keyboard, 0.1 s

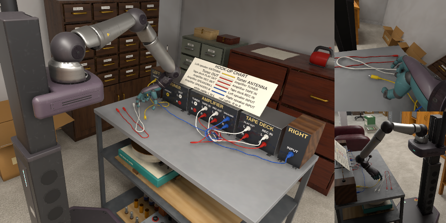R -73 649 1290, -10 96 -25, -99 -7 10, 44, tips 15 6 120, 15 88 121, 6 44 74, -10 40 66, -21 39 60. Base. Camera 697, 3 46 89, 100 -6 0

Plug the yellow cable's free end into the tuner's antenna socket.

> s2 x1 thumb 1 1 -2 index 0 -2 -3
